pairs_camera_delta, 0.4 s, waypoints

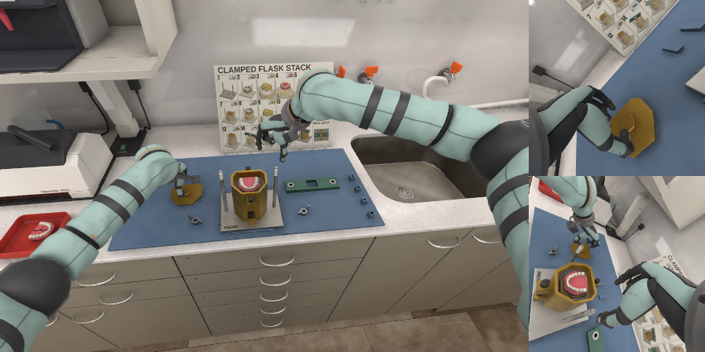R 15 -59 601, -2 72 70, -74 -48 47, 38, tips 12 4 104, 14 74 106, 5 36 62. L -237 34 739, -1 72 70, 12 69 -71, 26, tips 13 -13 91, 13 -65 92, 5 -36 62. Camera 582, 1 -72 -69

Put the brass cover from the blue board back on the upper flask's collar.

R: position x=+58 y=-15 z=+32 rotation rx=-0.4 ry=+12.8 rz=+11.6 thumb thumb_x=+0 thumb_y=+0 thumb_z=+0 index index_x=-1 index_y=+0 index_z=-1 | L: position x=+0 y=+0 z=+0 grip=-4 thumb thumb_x=+0 thumb_y=-3 thumb_z=+0 index index_x=+0 index_y=+3 index_z=-1 middle middle_x=+0 middle_y=+0 middle_z=+0
